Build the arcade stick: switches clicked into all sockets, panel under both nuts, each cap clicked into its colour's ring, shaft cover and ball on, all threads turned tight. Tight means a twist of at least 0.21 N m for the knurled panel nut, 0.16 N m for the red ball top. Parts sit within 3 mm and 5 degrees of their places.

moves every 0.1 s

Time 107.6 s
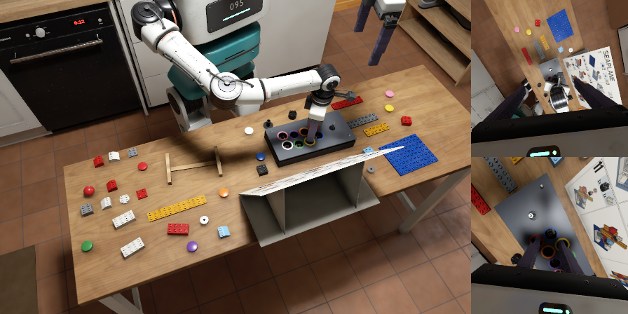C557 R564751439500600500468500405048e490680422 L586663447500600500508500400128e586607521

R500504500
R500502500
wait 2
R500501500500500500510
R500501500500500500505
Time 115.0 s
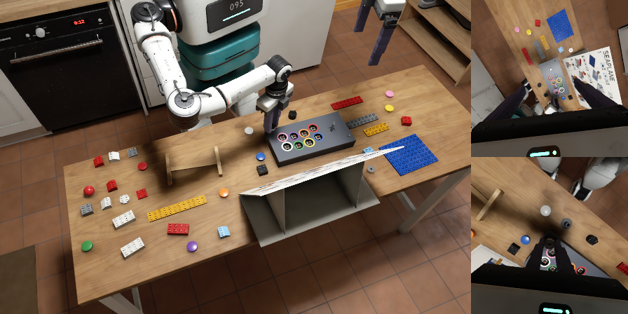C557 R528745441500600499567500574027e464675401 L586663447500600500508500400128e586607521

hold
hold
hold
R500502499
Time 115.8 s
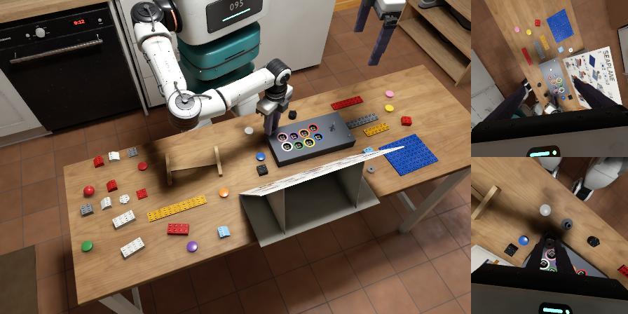C557 R528749441501600500567500574027e464677402 L586663447500600500508500400128e586607521

R500505499
R500504500
R500503500
hold
hold
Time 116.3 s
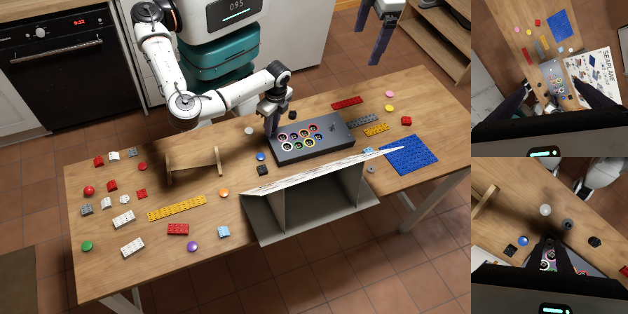C557 R528750441501600499567500574027e464678402 L586663447500600500508500400128e586607521

R500502500500522500500
R500502500500543500500
R500502500501550500500
R500502500501550500500
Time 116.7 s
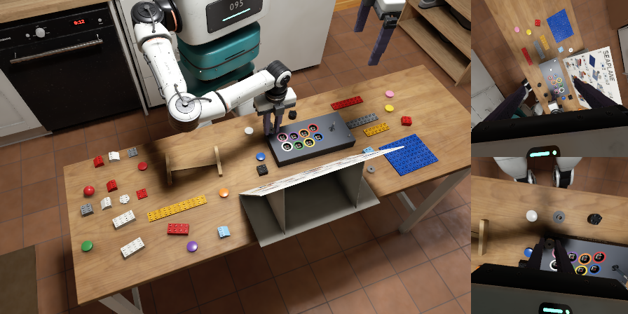C557 R528750441500600500597500523027e464680402 L586663447500600500508500400128e586607521

R500502500500550500500
R500502500500551500500
R499502500500551500500
R499502500500551500500
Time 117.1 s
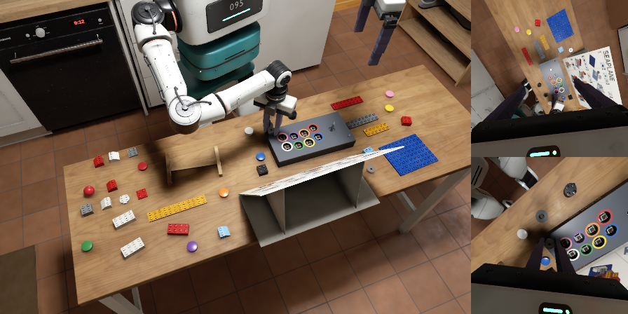C557 R528750441500600500586500449027e463684403 L586663447500600500508500400128e586607521

R499502500500551500500
R499502500500550499500
R499502500500550499500
R499502500500551500500
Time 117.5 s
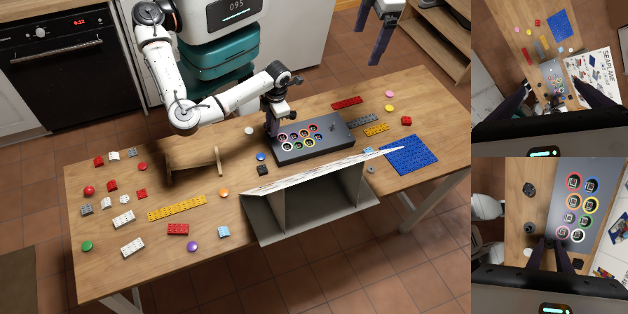C557 R528750441501600500527499404027e462688405 L586663447500600500508500400128e586607521

R499502500500551500500e498515506
R499502500501551500500
R499502500501551500500
R499502500500551500500e500502501
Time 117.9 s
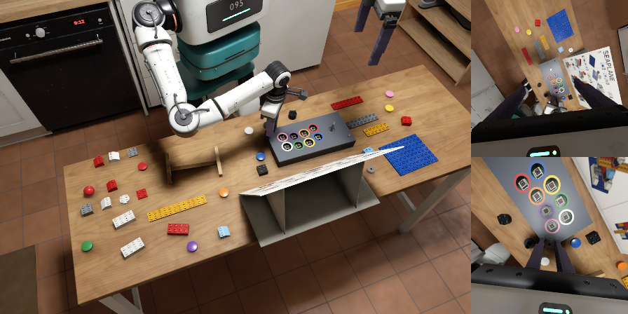C557 R528750441501600500452500412027e462694407 L586663447500600500508500400128e586607521

R499502500500550500500
R499502500501550500500e500502501
R499502501501551500500e501500501
R499502501500551500500e500501501
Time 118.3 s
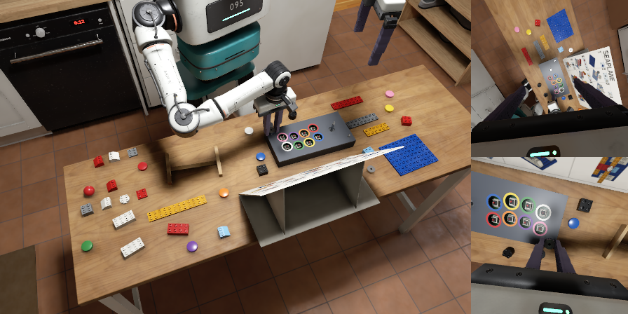C557 R528750441501600499404501470027e462694407 L586663447500600500508500400128e586607521

R499502501500550500500e501499500
R499502501501550500500
R499502501501551500500
R500502501501548500500
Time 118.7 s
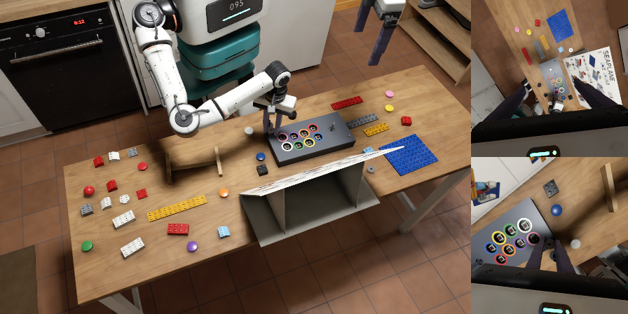C557 R528750441501600499410501544027e462696408 L586663447500600500508500400128e586607521

R500502501500529500500
R500502501500510500500
hold
hold
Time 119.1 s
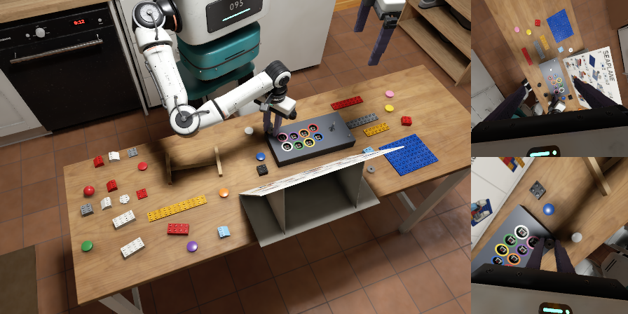C557 R528750441500600499419501559027e462698409 L586663447500600500508500400128e586607521

R500502501501500500510
R500502501501500500507
hold
hold
